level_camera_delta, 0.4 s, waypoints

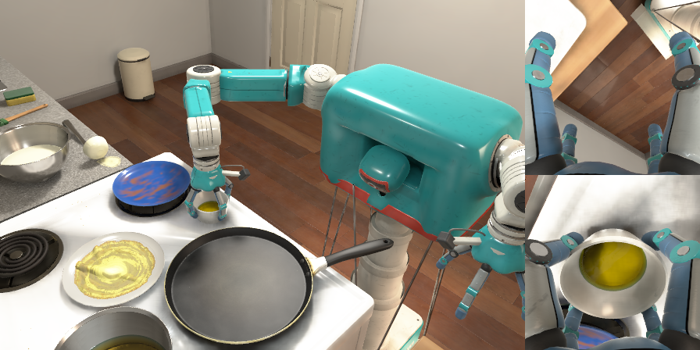R -120 704 836, 1 100 0, -79 1 -61, 75, tips 0 -45 123, 45 0 123, 0 43 123, -43 0 123. L 375 582 487, 0 100 0, -69 0 73, 126, tips 0 73 123, 73 0 123, 0 -73 123, -73 0 123. Camera 731, 1 59 81, 100 -1 0

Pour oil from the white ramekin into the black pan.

R500494500500500500484t500517497i473500494m500473493r527500493 L500500500500500500500
